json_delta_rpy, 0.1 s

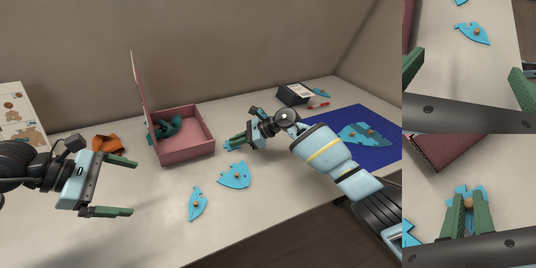R 632 -124 23, 13 74 -65, 98 -17 0, 12. L 387 170 143, 15 -75 -64, -98 -18 -1, 110. Base. Head 0 46. Camera 203 0 510, 70 0 -72, 0 -100 0

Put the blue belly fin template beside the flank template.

{"right": {"position": {"x": 0.0, "y": 0.0, "z": 3.0}, "grip": 0.00}}
